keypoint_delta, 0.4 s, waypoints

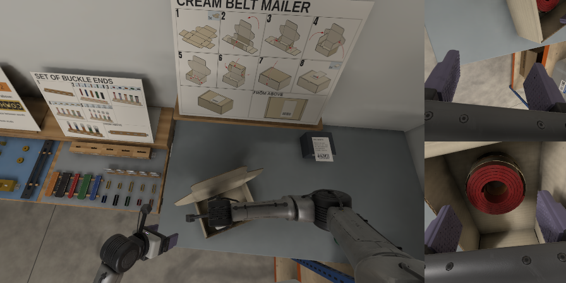R 22 793 9, 0 100 1, -34 -1 94, 93. L -166 727 -63, 44 88 16, 87 -39 -29, 80. Base. Head -8 69. Camera 887, 0 93 36, 100 0 0

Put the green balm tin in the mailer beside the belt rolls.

R589471485496499513506500485 L500500500 B500500500
